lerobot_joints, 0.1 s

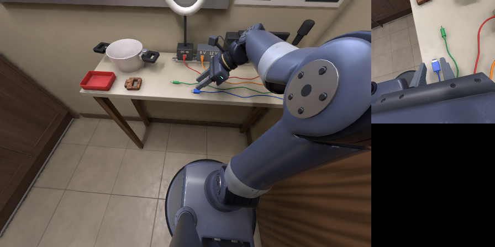R joints 2 13 92 42 80 -100, 429 137 855, 0 66 -75, 100 -1 0, 35. Torso joints 218. Base. Camera 8 159 1228, 51 4 -86, 8 -100 0
{"j1.pos": 1.6, "j2.pos": 12.5, "j3.pos": 91.7, "j4.pos": 41.8, "j5.pos": 80.3, "j6.pos": -100.3, "grip.pos": 32, "t1.pos": 218.1, "forward.pos": 0.0, "left.pos": 0.0, "turn_left.pos": 0.0}

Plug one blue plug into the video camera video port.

{"j1.pos": 1.5, "j2.pos": 13.0, "j3.pos": 92.3, "j4.pos": 41.9, "j5.pos": 79.5, "j6.pos": -100.9, "grip.pos": 29, "t1.pos": 218.1, "forward.pos": 0.1, "left.pos": 0.0, "turn_left.pos": 0.0}
